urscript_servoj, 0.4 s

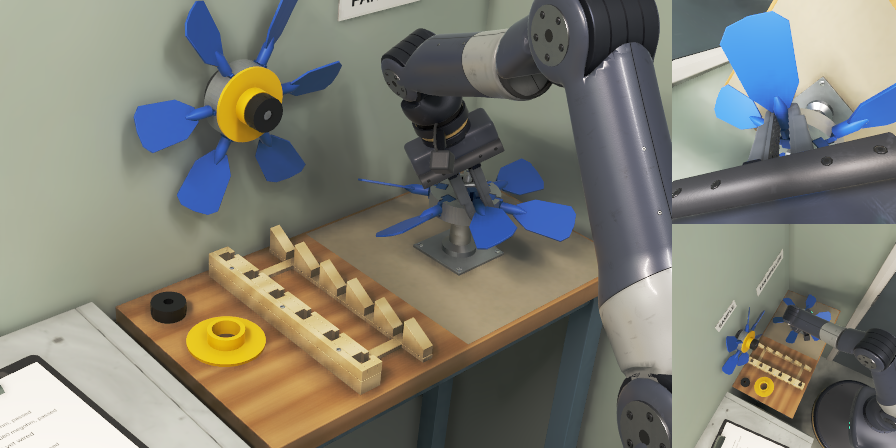R joints 24 44 69 -27 76 -156, 483 -295 108, -28 -35 -89, 57 69 -45, 13. Torso joints 507. Base. Camera -160 814 831, 53 -67 -52, -76 -64 5
servoj([0.4195, 0.7664, 1.1989, -0.4665, 1.3255, -2.7265])
rq_move(225)
set_torso([0.507])
set_base([0.000, 0.000, 0.0000])

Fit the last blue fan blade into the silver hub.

servoj([0.4184, 0.7933, 1.2164, -0.4727, 1.2865, -2.7053])
rq_move(255)
